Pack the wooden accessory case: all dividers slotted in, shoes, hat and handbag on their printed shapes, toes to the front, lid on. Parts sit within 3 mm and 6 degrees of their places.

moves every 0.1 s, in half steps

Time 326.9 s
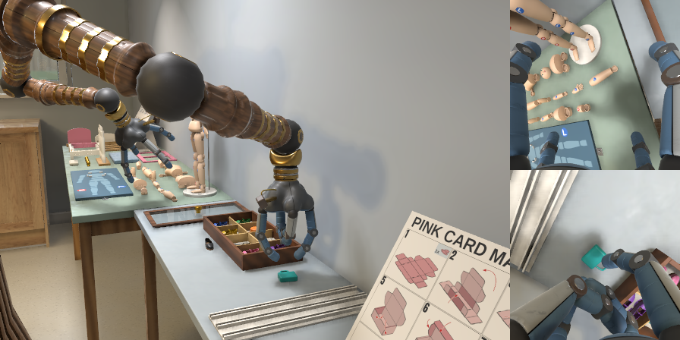C512 R520607521502600492480508598000t500535614i527500679m500492639r472500679e467506442 L404579683538578549570510430195t500610679i610500679m500390679r390500679e282511689

R497492505514498504500
R497504505512498503500
R499510502509500501500t500499506
R498508499t500499505
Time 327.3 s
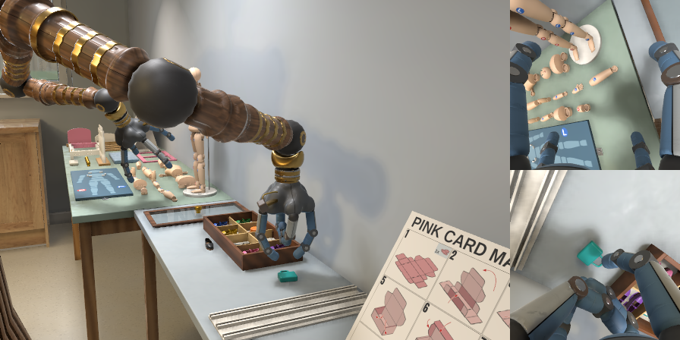C512 R520608522500600500479500598000t500535615i527500679m500493640r472500679e464508439 L404579683538578550570510430195t500610679i610500679m500390679r390500679e282511689

R497504498
Rt500499506
R498500499t500499507
hold
Rt500500507i505500499r495500500
hold
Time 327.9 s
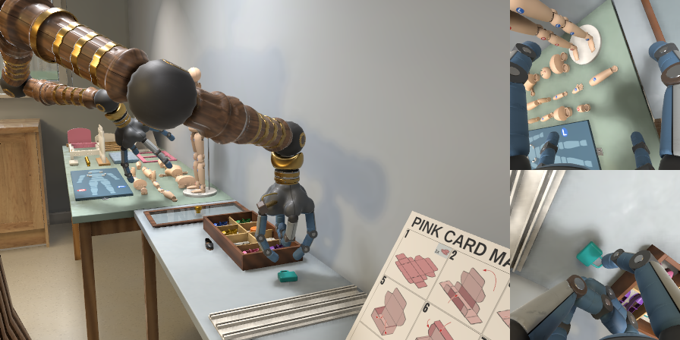C512 R520609522500600500479500598000t500535614i528500679m500492639r472500679e464509439 L404579683538578550570510430195t500610679i610500679m500390679r390500679e282511689

Ri504500500
Rt500499506
Rt500499505
hold
Rt500499506
Rt500499507
hold
Rt500500507
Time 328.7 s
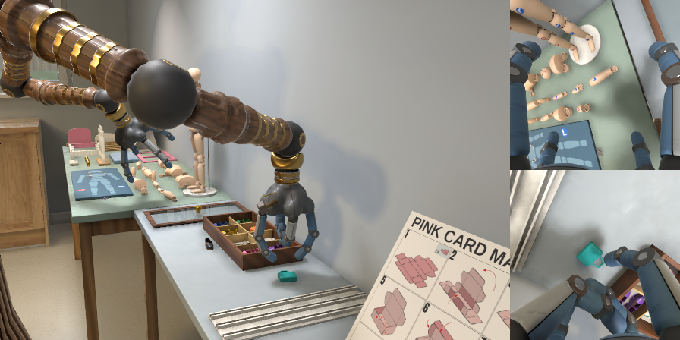C512 R520609522500600500479500598000t500535614i532500679m500492639r468500679e464509439 L404579683538578550570510430195t500610679i610500679m500390679r390500679e282511689

hold
hold
Rt500499506
Rt500499505
R500506493
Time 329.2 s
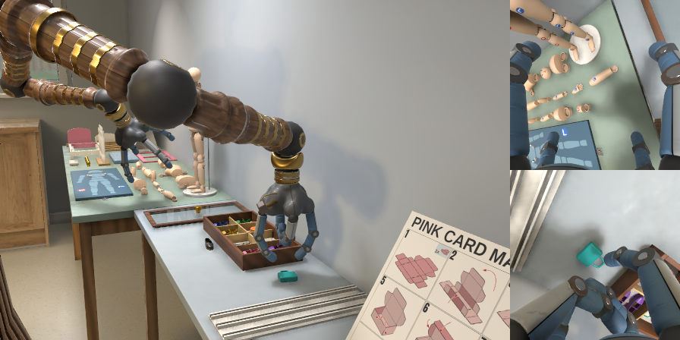C512 R520609522500600500479500598000t500535615i532500679m500493640r468500679e464509439 L404579683538578550570510430195t500610679i610500679m500390679r390500679e282511689

R503514488t500499506
R503520483t500499507
R503524483
R503524488t500500507
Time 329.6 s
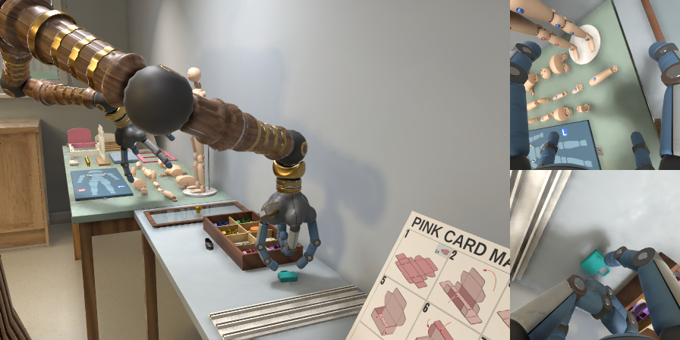C512 R521614519500600500479500598000t500535614i532500679m500492639r468500679e463511438 L404579683538578550570510430195t500610679i610500679m500390679r390500679e282511689

R500520496
R498514499
R498510499t500499506
Rt500499505
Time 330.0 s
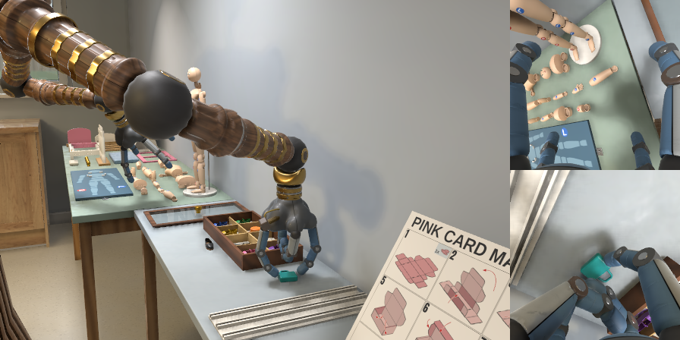C512 R521617519500600500479500598000t500535615i532500679m500493640r468500679e462513439 L404579683538578550570510430195t500610679i610500679m500390679r390500679e282511689

hold
Rt500499506
Rt500499507
Ri493500500r507500500
Ri490500498r508500500
Ri484500493r516500493
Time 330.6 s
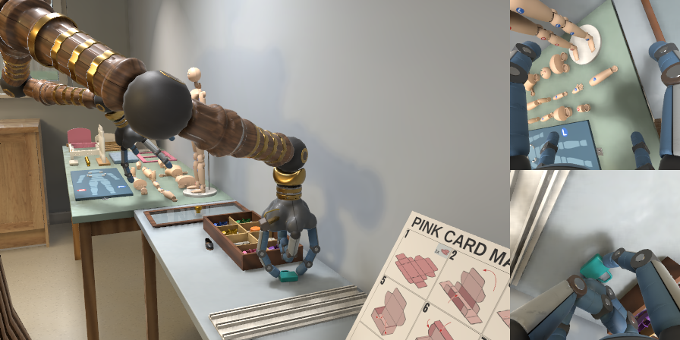C512 R521617518500600500479500598000t500535614i529500679m500492639r470500679e462513439 L404579683538578550570510430195t500610679i610500679m500390679r390500679e282511689

Ri484500492r516500492
Rt500499506i485499492r514500493
Rt500499505i485499492
hold
Rt500500506
Rt500500507
hold
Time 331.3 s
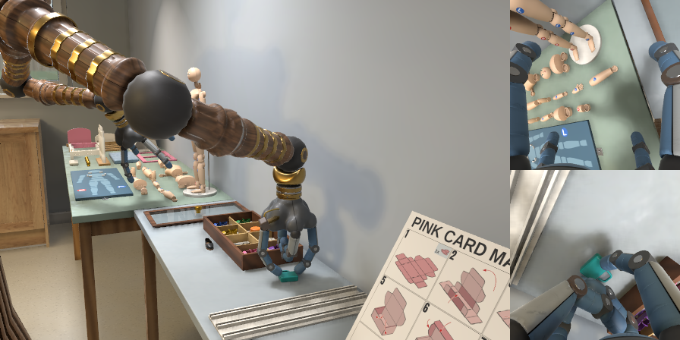C512 R521617519500600500479500598000t500535614i524500677m500492639r475500678e462513439 L404579683538578550570510430195t500610679i610500679m500390679r390500679e282511689

hold
R498498499
R498494499
R498484499e507486500
R496472502
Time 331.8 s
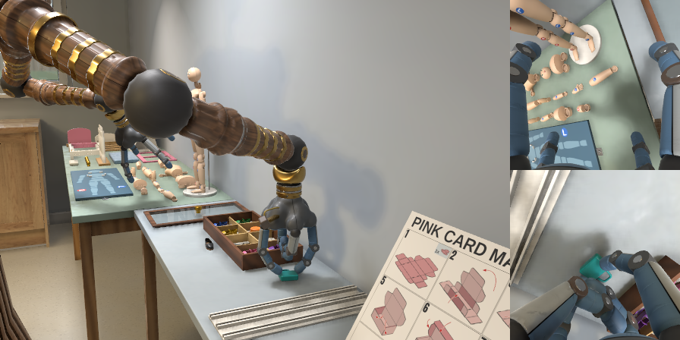C512 R521616519500600500479500598000t500535615i523500677m500493640r474500678e463512439 L404579683538578550570510430195t500610679i610500679m500390679r390500679e282511689

R494460513500502500500
R491452527500508500500
R487454546500522500500
R482466561500538500500
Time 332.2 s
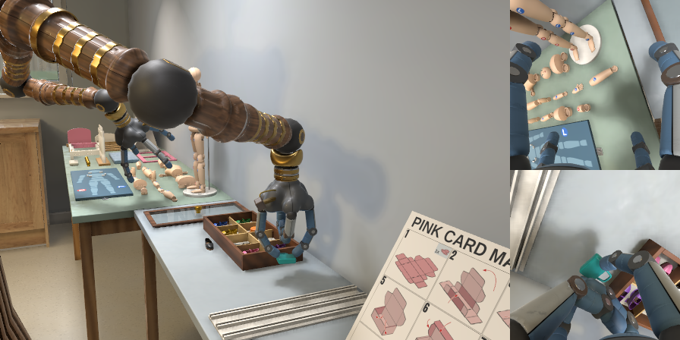C512 R519606525501600500488500599000t500535615i523500677m500492639r474500678e464509440 L404579683538578550570510430195t500610679i610500679m500390679r390500679e282511689

R479480574500556500500e516514551
R478490580500568500500e513522559
R477494584500574500500e510530565
R476496583500576500500e506534567
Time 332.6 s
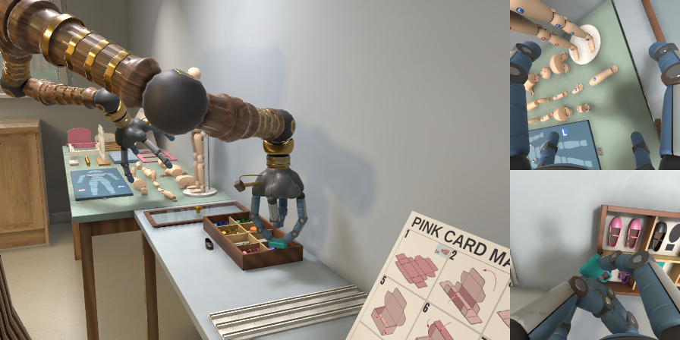C512 R515603542500600500536500593000t500535615i523500677m500493640r474500678e467514452 L404579683538578550570510430195t500610679i610500679m500390679r390500679e282511689

R476496583500578500500e504532568
R477498582501576498500e503530569
R476498579501570498500e501526568
R478498575501560498500e499522567
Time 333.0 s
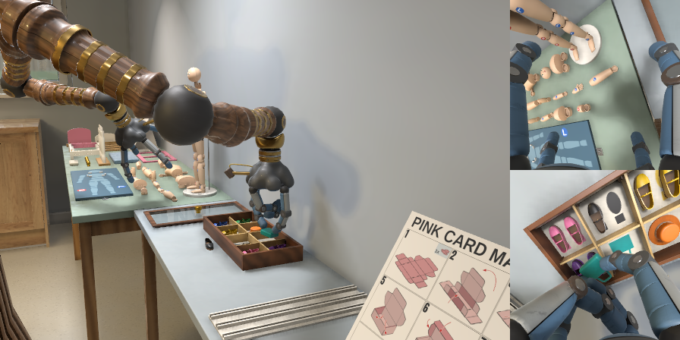C512 R511603559500600499577500564000t500535615i523500677m500492640r474500678e468520467 L404579683538578550570510430195t500610679i610500679m500390679r390500679e282511689

R481504563501542498500e500516558
R486506547501526498500
R491506527502512501500
R494506510
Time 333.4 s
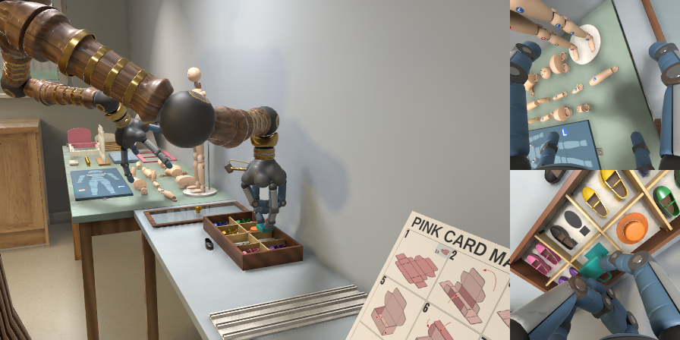C512 R507604572500600499592501539000t500535615i523500677m500493640r474500678e468523477 L404579683538578549570510430195t500610679i610500679m500390679r390500679e282511689

R497502501501500498500
hold
hold
hold
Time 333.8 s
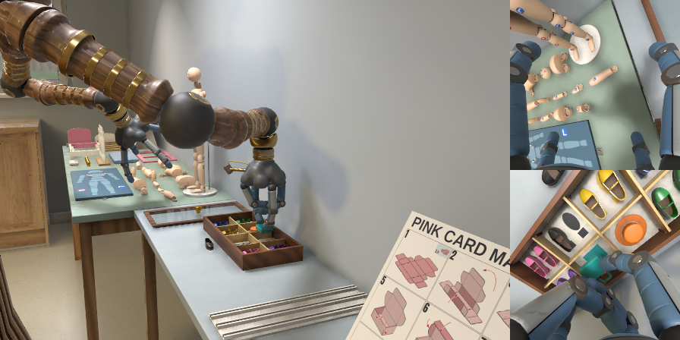C512 R507605573500600499592500539000t500535615i523500677m500493640r474500678e468523477 L404579683538578549570510430195t500610679i610500679m500390679r390500679e282511689

R501506498
R501516498
R498524499
R498530499
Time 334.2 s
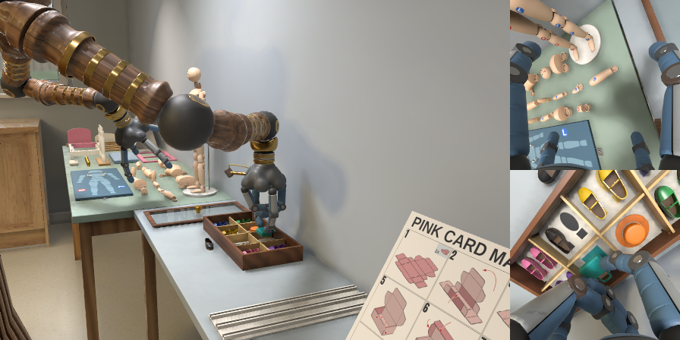C512 R507607573500600499592500539000t500535614i523500677m500492639r474500678e467525478 L404579683538578549570510430195t500610679i610500679m500390679r390500679e282511689

R498530499
R497526498
R497516498
R499508497
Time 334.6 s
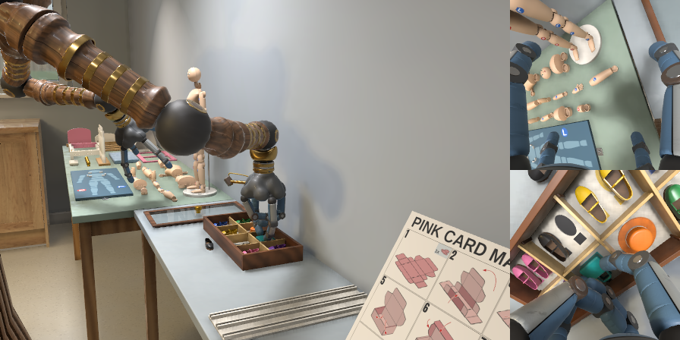C512 R507614573500600499592500539000t500535615i523500677m500493640r474500678e465527479 L404579683538578549570510430195t500610679i610500679m500390679r390500679e282511689

hold
hold
hold
Ri507500499r497500501
Rr496500502
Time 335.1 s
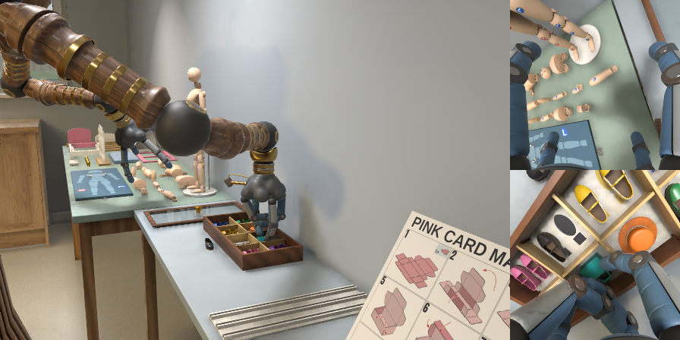C512 R507615573500600499592500539000t500535614i523500676m500492639r474500678e465527479 L404579683538578549570510430195t500610679i610500679m500390679r390500679e282511689

Ri507500499r494501503
Rt500499506i509500502r498500501
Rt500499505i509500504
Ri505500504
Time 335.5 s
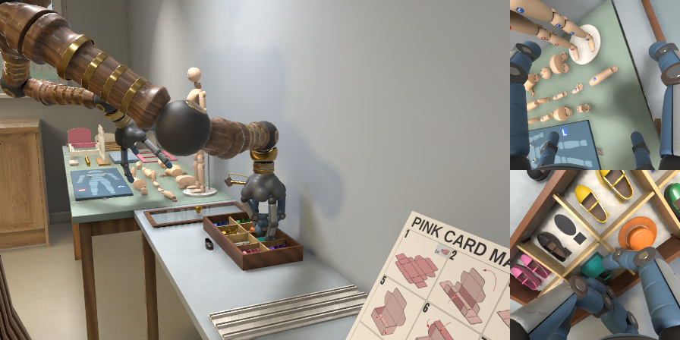C512 R507614573501600499592500539000t500535615i528500675m500492640r472500679e465527479 L404579683538578549570510430195t500610679i610500679m500390679r390500679e282511689

Rt500499506i502500503
Rt500500507i499500502r500500499
Ri498501502
Rr501500500
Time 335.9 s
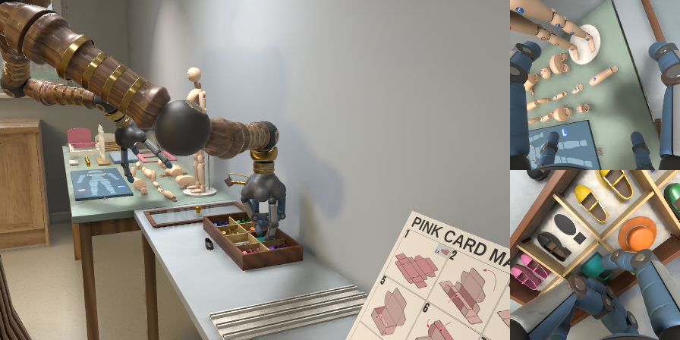C512 R507614573500600500592500539000t500535614i526500677m500492639r472500678e465527479 L404579683538578549570510430195t500610679i610500679m500390679r390500679e282511689

R498502499500500500500i501501502
Ri505500502
Rt500499506i508500502
R499498497t500499505i509500500
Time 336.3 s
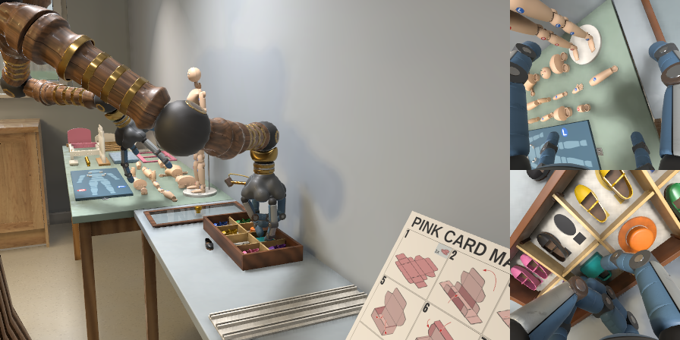C512 R507614573500600500592500539000t500535615i526500677m500493640r473500679e465527479 L404579683538578549570510430195t500610679i610500679m500390679r390500679e282511689

R498494499i507499499
R496484500t500499506i508499499r499500500e506488501
R494474499t500499507i507499501
R488466497500494500500i501500502
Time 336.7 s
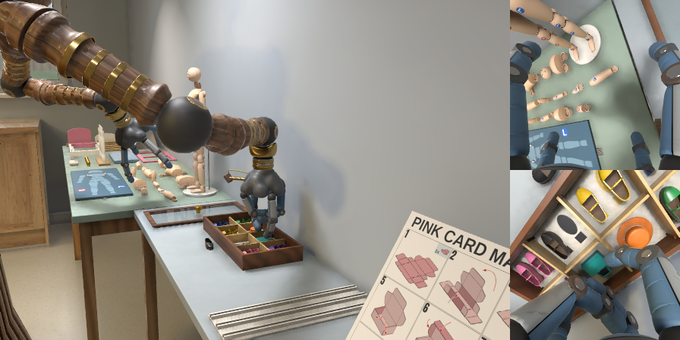C512 R506610573500600500592500540000t500535614i534499676m500492639r473500679e466525478 L404579683538578549570510430195t500610679i610500679m500390679r390500679e282511689

R476466497501486498500i495501501
R460474497502470497500i493501501
R445484498500456496500i495501501e505490480
R437492500499442495500t500499506e508486484
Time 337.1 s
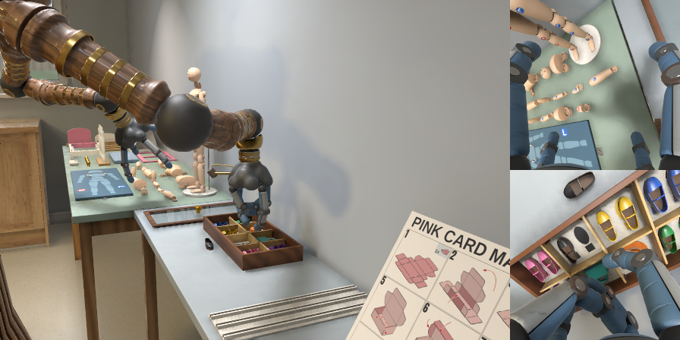C512 R499606573503600501581497558000t500535615i529500678m500492640r472500679e467524473 L404579683538578549570510430195t500610679i610500679m500390679r390500679e282511689

R434498497499432495500t500499505i499500501e508486484
R431502498499428495500e508482484
R431500498498426492500t500500506e511478490
R431498498498426492500t500500507e513474494
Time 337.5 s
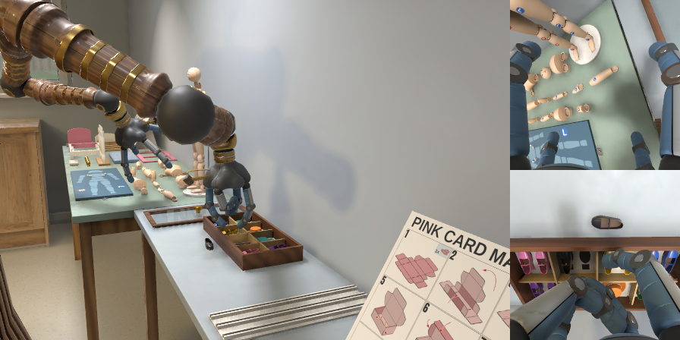C512 R484606574509600502539494592000t500535614i528500679m500492639r472500679e469520469 L404579683538578549570510430195t500610679i610500679m500390679r390500679e282511689

R431502498495428492500e515474502
R434504497495432492500e515474509
R436506499494438494500
R443510498494450494500
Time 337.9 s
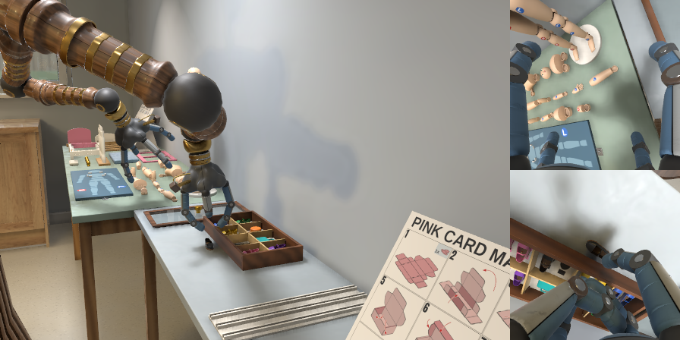C512 R468607574514599504482498598000t500535615i528500679m500493640r472500679e472514470 L404579683538578549570510430195t500610679i610500679m500390679r390500679e282511689

R454514498496464495500t500499506
R469514498498480499500t500499505
R482512499500492500500
R489506498t500499506
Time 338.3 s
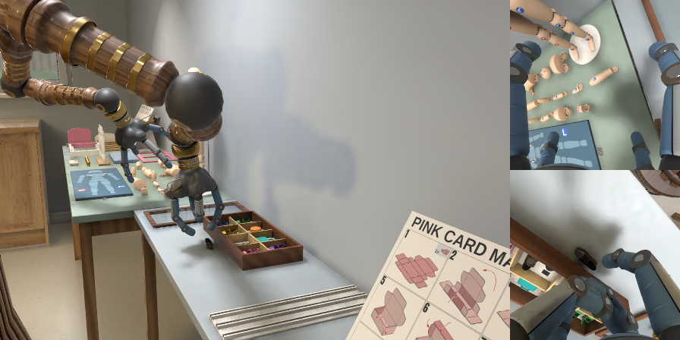C512 R462610574515599505469500595000t500535614i528500679m500492640r472500679e472514472 L404579683538578549570510430195t500610679i610500679m500390679r390500679e282511689

Rt500500507
R499498497
hold
hold
hold
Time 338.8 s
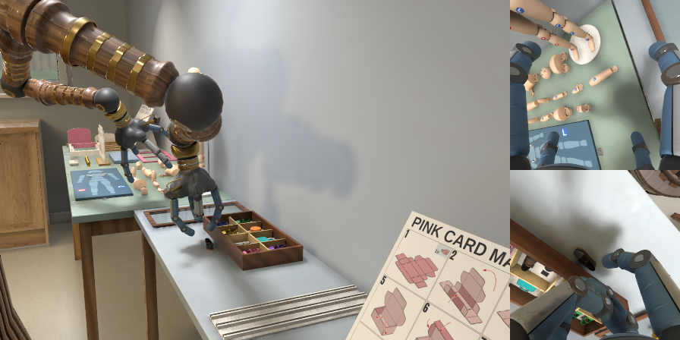C512 R462610574515599505469500595000t500535615i528500679m500492639r472500679e472514472 L404579683538578549570510430195t500610679i610500679m500390679r390500679e282511689

Rt500499506i493500500r507500500
Rt500499505i484500492
Ri484500492r507500500
Rt500499506i485500491
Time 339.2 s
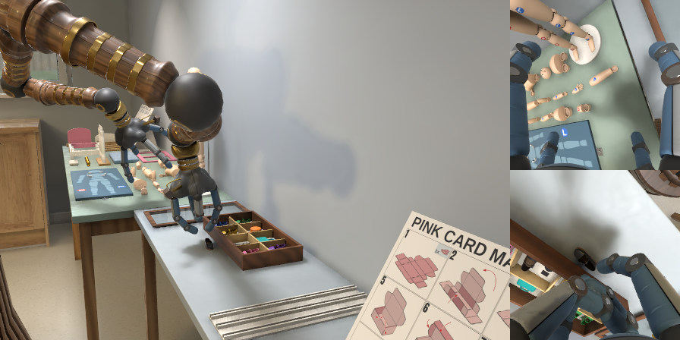C512 R462610574515599505469500595000t500535614i515500674m500492639r479500679e472514472 L404579683538578549570510430195t500610679i610500679m500390679r390500679e282511689

Rt500499507i486500490
Ri486500490
Ri487500489
Ri487500489
